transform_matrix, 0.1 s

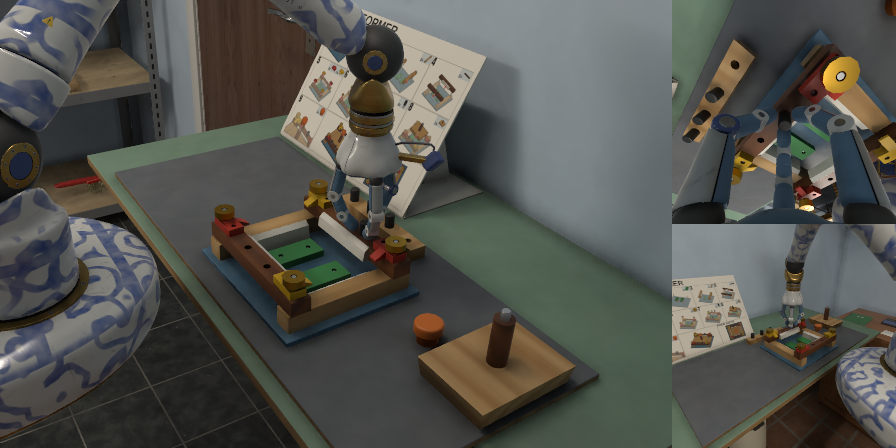R 529 -34 87, 0 -1 -100, -98 -18 0, 22, tips 0 -19 147, 16 10 146, -17 9 147. Base. Camera 1 -744 609, 48 71 -51, 84 -54 3
matrix: 0.184 -0.983 0.002 0.529 -0.983 -0.184 -0.006 -0.034 0.007 -0.001 -1.000 0.087; gripper: 0.022; thumb: 0.000 -0.019 0.147; index: 0.016 0.010 0.146; middle: -0.017 0.009 0.147
base: 0.000 0.000 0.000

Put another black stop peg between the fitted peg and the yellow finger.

matrix: 0.184 -0.983 0.002 0.529 -0.983 -0.184 -0.006 -0.034 0.007 -0.001 -1.000 0.094; middle: -0.016 0.009 0.147
